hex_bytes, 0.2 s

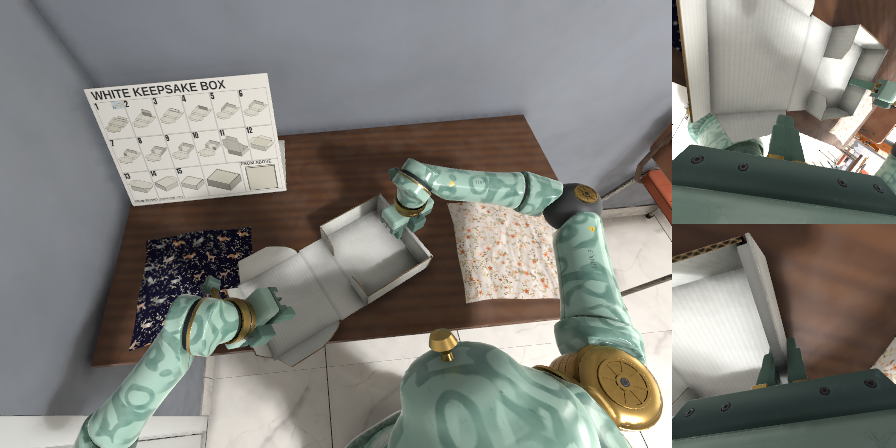R 145 741 401, 0 100 0, 85 0 52, 9. L -110 646 173, 47 83 29, 71 -55 43, 0. Base. Camera 764, -2 87 50, 100 2 0

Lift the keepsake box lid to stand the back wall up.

800800800800800800F1378D6907407E87F17FFFFF800800800
